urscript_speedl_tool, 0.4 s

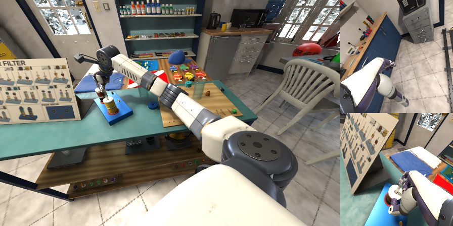R -380 339 531, -25 94 -24, -65 2 76, 25, tips 17 19 107, 17 74 107, 6 45 64, -10 42 57, -22 41 52. L -569 241 -544, 0 100 0, 64 0 77, 96, tips 15 12 123, 21 -106 124, 4 -106 125, -13 -107 122, -28 -104 102. Base. Head -43 44. Camera 446, 0 69 72, 100 0 0

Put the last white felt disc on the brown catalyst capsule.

speedl(in_tool([-0.001, 0.000, 0.002, 0.00, 0.00, 0.00]), a=5) # right
rq_move(197) # right
set_thumb([0.000, -0.003, 0.009]) # right
set_index([-0.003, 0.011, 0.018]) # right
set_middle([0.000, 0.000, 0.002]) # right
set_ring([0.000, 0.000, 0.000]) # right
set_little([0.000, 0.000, 0.000]) # right
speedl(in_tool([0.000, 0.000, 0.000, 0.00, 0.00, 0.00]), a=5) # left
rq_move(0) # left
set_thumb([0.000, 0.000, 0.000]) # left
set_index([0.000, 0.000, 0.000]) # left
set_middle([0.000, 0.000, 0.000]) # left
set_ring([0.000, 0.000, 0.000]) # left
set_little([0.000, 0.000, 0.000]) # left
set_base([0.000, 0.000, 0.000])
set_head([0.00, 0.00])
